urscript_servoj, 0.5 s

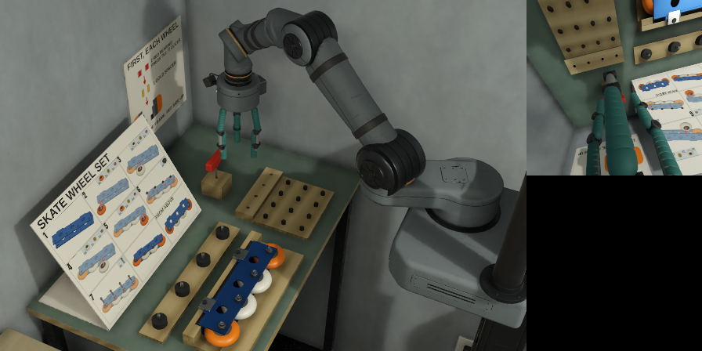R joints -22 44 47 77 -16 67 108, 619 -97 180, 0 4 -100, -51 86 3, 70. Torso joints 899. Base. Camera -27 1135 1304, 32 -68 -66, -90 -43 1
servoj([-0.3832, 0.7647, 0.8235, 1.3401, -0.2812, 1.1674, 1.8843])
rq_move(116)
set_torso([0.899])
set_base([0.000, 0.000, 0.0000])

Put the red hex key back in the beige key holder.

servoj([-0.5502, 0.9912, 0.6601, 1.6822, -0.2491, 0.9455, 1.9150])
set_base([0.000, 0.000, -0.0001])
